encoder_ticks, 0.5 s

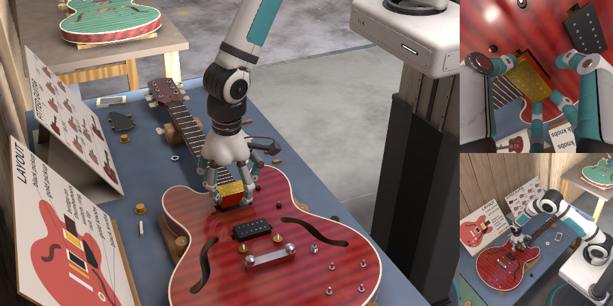R joints -15 51 97 -2 30 17, 597 139 109, 3 -1 -100, 100 -1 3, 62, tips 0 -56 147, 53 -17 147, 16 26 150, -16 25 150, -111 -36 130. Torso joints 884. Base. Camera 898 970 802, -29 -77 -56, -93 37 -3
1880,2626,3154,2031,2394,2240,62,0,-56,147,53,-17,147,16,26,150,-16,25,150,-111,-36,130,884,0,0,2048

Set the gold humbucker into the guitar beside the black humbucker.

1882,2637,3156,2040,2370,2224,46,0,-46,146,53,-17,147,16,20,148,-16,18,148,-112,-36,130,884,0,0,2048
